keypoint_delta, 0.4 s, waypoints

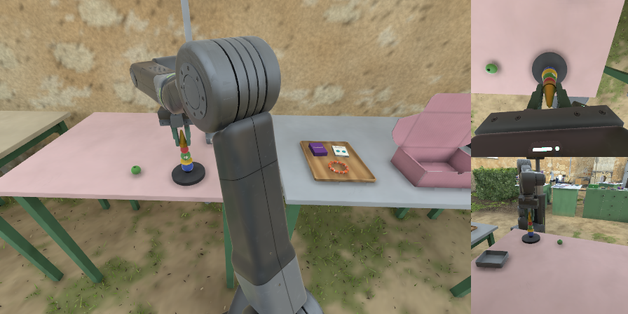R -176 364 580, 0 100 0, 100 0 9, 25. Base. Camera 510, 0 59 81, 100 0 0

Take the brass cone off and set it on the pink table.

R499500500525500476476500523 B500500500
